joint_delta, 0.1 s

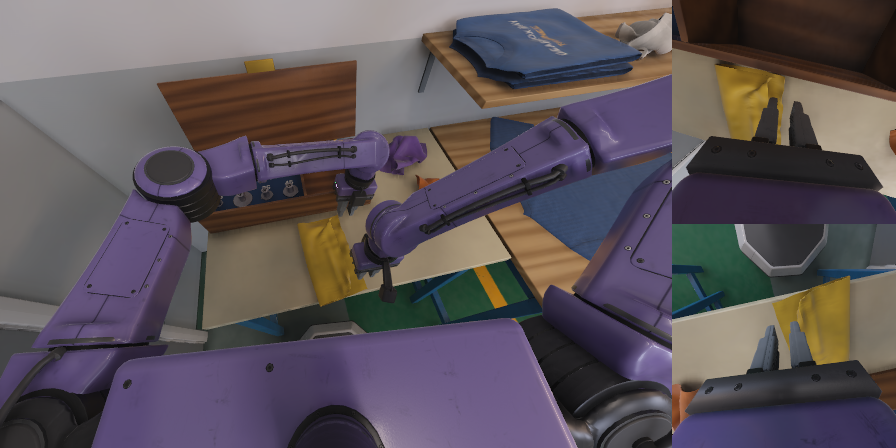R joints 138 29 42 144 -63 -47 96, 282 -94 75, -1 12 -99, -12 99 12, 20. L joints 94 -3 77 74 -48 -110 -62, 463 -68 75, -2 20 -98, 12 -97 -20, 20. Torso joints 698. Base. Head -6 60. Camera 116 -7 607, 50 -5 -87, -10 -100 0

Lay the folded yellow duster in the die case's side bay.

R498504503499505494483503 L504513499519496510516500 B500500500
